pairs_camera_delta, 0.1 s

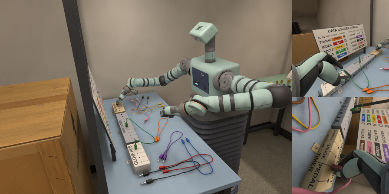R -226 47 1545, -60 65 47, -26 40 -88, 2, tips 16 29 104, 13 50 105, 6 38 53. L 102 96 961, -16 47 87, 99 13 11, 14, tips 13 -20 104, 13 -58 105, 5 -36 62. Base. Camera 1535, -5 -91 -40

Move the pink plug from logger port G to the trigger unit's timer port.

R: position x=+1 y=-2 z=-1 rotation rx=-0.1 ry=+0.0 rz=+0.1 grip=-2 thumb thumb_x=+2 thumb_y=+26 thumb_z=-13 index index_x=+6 index_y=-27 index_z=-15 middle middle_x=+0 middle_y=+0 middle_z=+0 | L: position x=+0 y=+0 z=+0 grip=+1 thumb thumb_x=+0 thumb_y=+0 thumb_z=+0 index index_x=+0 index_y=+0 index_z=+0 middle middle_x=+0 middle_y=+0 middle_z=+0 | base forward=+0 left=+0 turn_left=+0.0
